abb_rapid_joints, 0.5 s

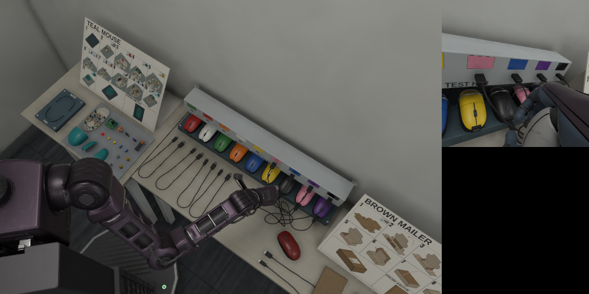R joints -27 17 73 93 30 -53 32, 116 -633 131, 37 -7 -92, -2 -100 7, 8, tips 15 25 90, 15 54 92, 5 37 62, -8 33 55, -18 32 50. Torso joints 799. Base. Camera -248 -398 1293, 43 -9 -90, -16 -99 2
MoveAbsJ [-26.9,16.8,73.0,92.6,30.4,-52.9,32.1], vmax, fine, tool0;
g_MoveTo 8.1;
Set_thumb [14.6,24.9,90.5];
Set_index [14.5,54.4,91.8];
Set_middle [5.5,36.8,62.1];
Set_ring [-8.3,33.4,55.4];
Set_little [-17.7,32.5,49.8];
Set_torso [798.6];
Set_base [0.0,0.0,0.0];

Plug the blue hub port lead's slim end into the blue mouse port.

MoveAbsJ [-39.7,25.2,60.4,76.1,71.9,-43.8,-18.5], vmax, fine, tool0;
g_MoveTo 8.2;
Set_thumb [14.0,24.8,90.4];
Set_index [14.6,54.9,91.6];
Set_middle [5.5,36.8,62.6];
Set_little [-17.9,33.0,49.4];
Set_base [0.1,-0.1,0.0];
